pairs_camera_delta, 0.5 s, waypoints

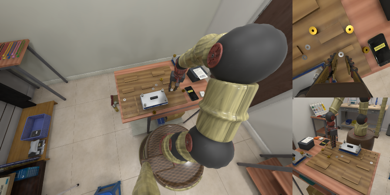R 212 -72 844, 0 47 88, 99 15 -8, 28. Camera 763, 0 -47 -88

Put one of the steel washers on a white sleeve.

position x=-1 y=+10 z=+15 rotation rx=-0.4 ry=-0.8 rz=-1.5
